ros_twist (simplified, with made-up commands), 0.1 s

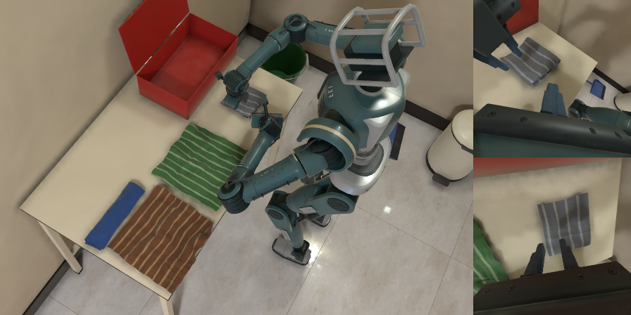R 443 29 83, 1 -27 -96, 3 -96 27, 30. L 330 27 91, 37 -65 -67, -87 -50 0, 0. Base. Camera -19 1072 1758, 18 -44 -88, -86 -50 7

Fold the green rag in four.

right_twist: {linear: {x: -0.030, y: -0.089, z: 0.010}, angular: {x: 0.22, y: 0.04, z: 0.61}}
right_gripper: {position: 0.030}
left_twist: {linear: {x: -0.004, y: 0.030, z: -0.002}, angular: {x: 0.29, y: 0.09, z: -0.22}}
left_gripper: {position: 0.015}
cmd_vel: {linear: {x: 0.000, y: 0.000}, angular: {z: 0.00}}
